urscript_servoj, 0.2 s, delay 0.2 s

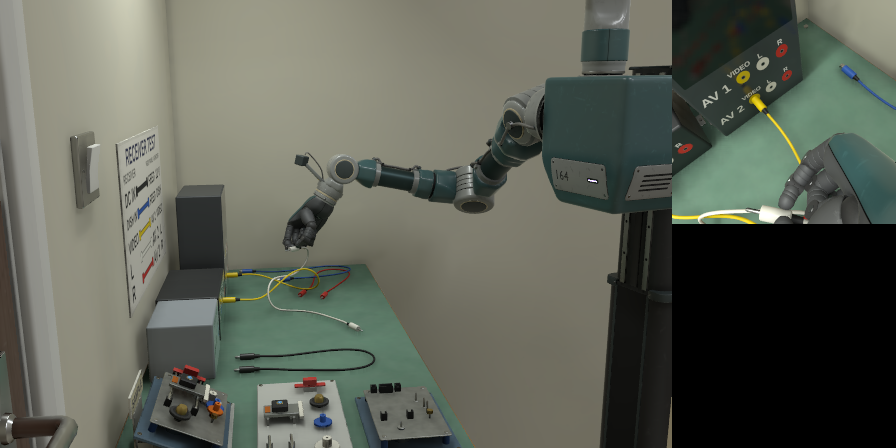R joints -18 54 32 96 61 -70 72, 449 -515 114, 41 56 -72, 36 -82 -44, 1, tips 16 35 107, 18 56 110, 6 45 63, -10 43 56, -22 42 51. Torso joints 727. Base. Camera 874 922 495, -34 -92 -21, -94 35 -1
servoj([-0.3135, 0.9368, 0.5658, 1.6809, 1.0614, -1.2153, 1.2632])
rq_move(254)
set_thumb([0.016, 0.035, 0.107])
set_index([0.018, 0.056, 0.110])
set_middle([0.006, 0.045, 0.063])
set_ring([-0.010, 0.043, 0.056])
set_little([-0.022, 0.042, 0.051])
set_torso([0.727])
set_base([0.000, 0.000, 0.0000])

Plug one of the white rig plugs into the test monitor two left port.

servoj([-0.1604, 0.9387, 0.4692, 1.5073, 0.9214, -1.2151, 1.5575])
rq_move(255)
set_thumb([0.019, 0.049, 0.099])
set_index([0.022, 0.042, 0.100])
set_middle([0.006, 0.044, 0.064])
set_little([-0.022, 0.041, 0.052])
set_base([0.000, 0.000, 0.0003])
